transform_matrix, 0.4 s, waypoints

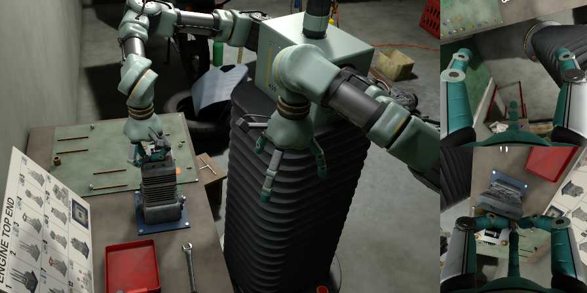R 509 -33 232, 0 -1 -100, 89 -45 0, 20, tips 0 -18 132, 15 9 132, -16 9 132. L 339 302 386, 0 0 -100, 0 -100 0, 142, tips 0 82 147, 71 -41 147, -71 -41 147. Base. Camera 790 778 971, -41 -66 -63, -86 51 3
right matrix: 0.449 0.894 0.000 0.509 0.894 -0.449 -0.006 -0.033 -0.006 0.002 -1.000 0.232; gripper: 0.020; thumb: 0.000 -0.018 0.132; index: 0.015 0.009 0.132; middle: -0.016 0.009 0.132
left matrix: 1.000 0.002 -0.001 0.339 0.002 -1.000 -0.003 0.302 -0.001 0.003 -1.000 0.386; gripper: 0.142; thumb: 0.000 0.082 0.147; index: 0.071 -0.041 0.147; middle: -0.071 -0.041 0.147
base: 0.000 0.000 0.000

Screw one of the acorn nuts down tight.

right matrix: 0.504 0.863 0.001 0.509 0.863 -0.504 0.001 -0.032 0.001 0.001 -1.000 0.232; gripper: 0.011; thumb: 0.000 -0.013 0.132; index: 0.011 0.007 0.132; middle: -0.012 0.006 0.132
